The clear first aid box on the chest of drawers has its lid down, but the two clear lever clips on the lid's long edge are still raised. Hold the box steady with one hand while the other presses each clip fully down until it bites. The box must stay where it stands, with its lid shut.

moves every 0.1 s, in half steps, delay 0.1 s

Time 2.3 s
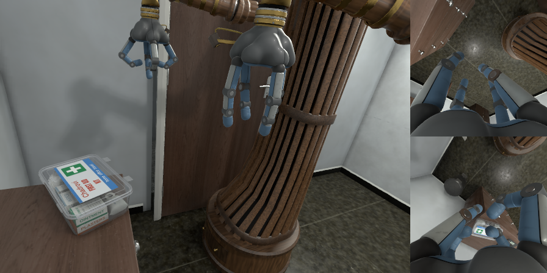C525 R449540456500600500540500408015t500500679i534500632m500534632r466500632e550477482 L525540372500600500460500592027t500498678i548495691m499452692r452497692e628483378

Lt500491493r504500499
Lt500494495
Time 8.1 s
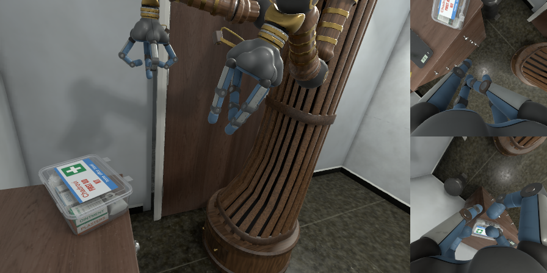C525 R449539456500600500540500408015t500500679i534500632m500534632r466500632e550477482 L511544377464593498464488593000t500474662i532495690m499465690r468496689e594522455

L452488520500500506500e470496501
L450484521501500507500e472496500
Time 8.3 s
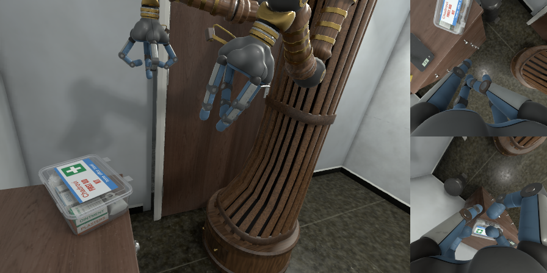C525 R449540456500600500540500408015t500500679i534500632m500534632r466500632e550477482 L506543378463593499465487593000t500474662i532495690m499465690r468496689e591521455

L452482520501502507500e472496497
L449480517500502506500e472494494
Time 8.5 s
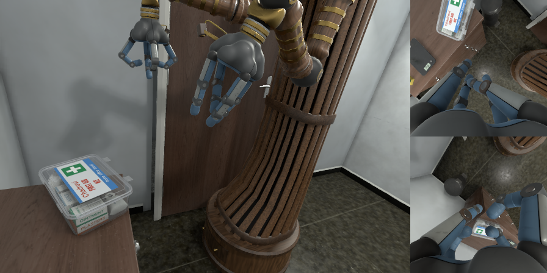C525 R449540456500600500540500408015t500500679i534500632m500534632r466500632e550477482 L500542380461592499465486593000t500474662i532495690m499465690r468496689e589521455

L446478517499500507500e470494493
L448476515499500507500e472494491
